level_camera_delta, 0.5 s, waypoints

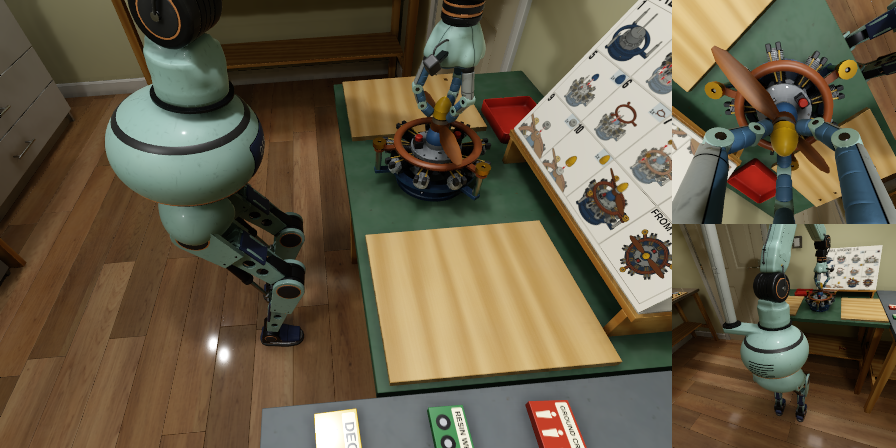R 178 378 614, -1 100 -1, -43 0 90, 31, tips 0 -23 147, 20 12 147, -21 12 147. Base. Camera 1342, -3 74 67, 100 4 0

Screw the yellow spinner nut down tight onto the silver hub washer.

R500500500500479500479t500524487i469482480m530483480 B500500500
